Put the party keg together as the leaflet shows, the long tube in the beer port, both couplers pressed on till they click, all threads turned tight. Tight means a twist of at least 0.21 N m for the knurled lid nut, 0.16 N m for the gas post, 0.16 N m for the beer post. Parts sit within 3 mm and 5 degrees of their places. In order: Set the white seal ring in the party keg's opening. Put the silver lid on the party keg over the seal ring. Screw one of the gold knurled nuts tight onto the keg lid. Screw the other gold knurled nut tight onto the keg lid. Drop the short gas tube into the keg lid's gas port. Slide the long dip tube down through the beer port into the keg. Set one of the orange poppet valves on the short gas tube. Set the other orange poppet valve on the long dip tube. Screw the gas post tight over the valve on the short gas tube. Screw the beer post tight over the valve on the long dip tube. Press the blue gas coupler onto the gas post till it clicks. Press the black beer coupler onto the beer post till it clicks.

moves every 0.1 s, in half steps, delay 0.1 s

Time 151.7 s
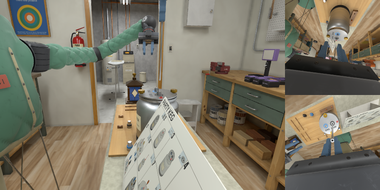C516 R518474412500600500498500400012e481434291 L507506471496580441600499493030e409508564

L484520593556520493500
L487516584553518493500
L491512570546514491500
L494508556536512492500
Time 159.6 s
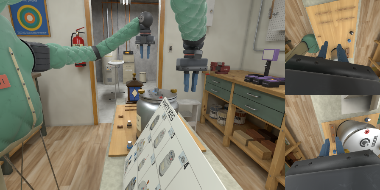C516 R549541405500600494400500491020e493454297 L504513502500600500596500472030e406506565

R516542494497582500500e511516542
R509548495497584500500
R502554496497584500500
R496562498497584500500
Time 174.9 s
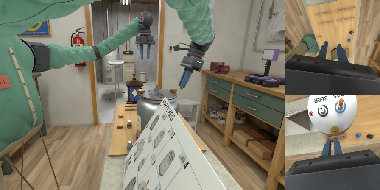C516 R542536419465594495485500599010e496460315 L504513502500600499596500472030e406506565

R429460478499490501500
R423482475501492501500e491480475
R428494476501494501500
R437498478499496501500
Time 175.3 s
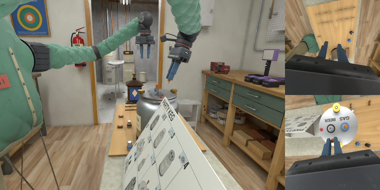C516 R526530414465594492478500598010e492451307 L504513502500600499596500472030e406506565

R454508485499496501500
R472516490
R486520496
R494516497
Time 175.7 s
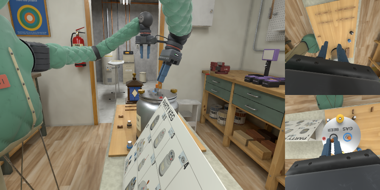C516 R518532412465593491476501597010e491449302 L504513502500600499596500472030e406506565

hold
R497500497
hold
hold
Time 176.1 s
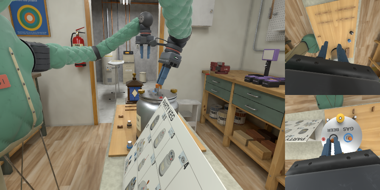C516 R518534412465593491476500597010e492450302 L504513502500600500596500472030e406506565

hold
R499496499
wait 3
R497500497
R497504497
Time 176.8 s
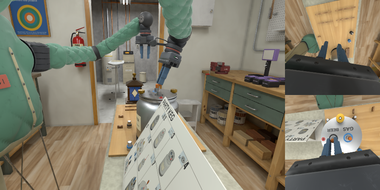C516 R518534412465593491476500597010e492450302 L504513502500600500596500472030e406506565

R497506497
R499508499
R499510499
R497512497
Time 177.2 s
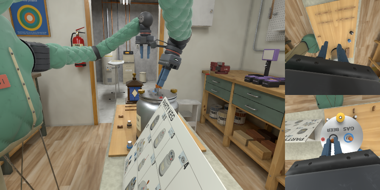C516 R518536412465593491476500597010e492451302 L504513502500600500596500472030e406506565

R497512497
R497512497
hold
hold
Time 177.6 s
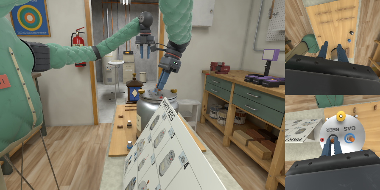C516 R518540412465593491476500597010e493453302 L504513502500600500596500472030e406506565

hold
R499498499501500499510
hold
hold
hold
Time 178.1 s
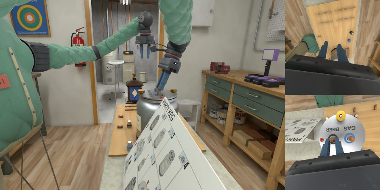C516 R518540412465593491476500597020e493453302 L504513502500600500596500472030e406506565

hold
hold
R496484498
R496472498
R493464495500498500500
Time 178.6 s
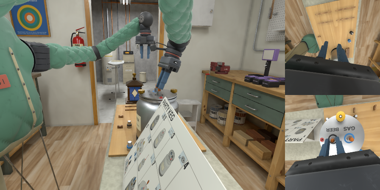C516 R518538412465593491476500597020e493453302 L504513502500600499596500472030e406506565

R488464492500494500500
R477474486500478500500
R464484478501458499503e500496508
R448494469500440497500
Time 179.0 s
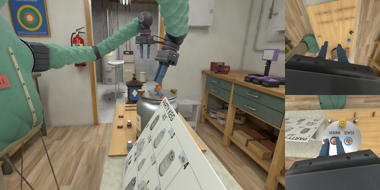C516 R514532410467593487464500593020e491450301 L504513502500600500596500472030e406506565

R432496464500426497500
R426502459503416497500
R431508462504416499504e502508490
R445518469501426499500
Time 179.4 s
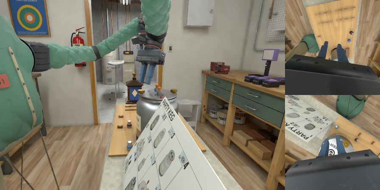C516 R500533403481595474419500559027e490447297 L504513502500600499596500472030e406506565

R457526477501434499500
R470530484501442501500
R477532486501444501504
R478544488503434500500e515532502
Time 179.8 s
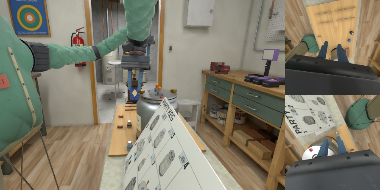C516 R492539399496595469401500513031e491450294 L504513502500600499596500472030e406507565

R479556489504422499500e517536501
R482570492504416502500e521550500
R486576494504414502504e521558497
R489582497504414502500e522560494
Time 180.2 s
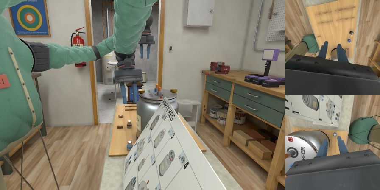C516 R488553397513596474411500454035e494457293 L504513502500600500596500472030e406506565

R489584497503414503500e520562493
R487584498503416503500e518562490
R487578498503420503504e515560487
R487566498501430501500e512550486
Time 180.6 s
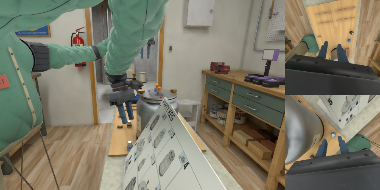C516 R486572397524596489458500409039e497469290 L504513502500600499596500472030e406507565

R490556498501444501500e509540492
R492550500501462501500
R496538498501480501500
R497528497500490500500
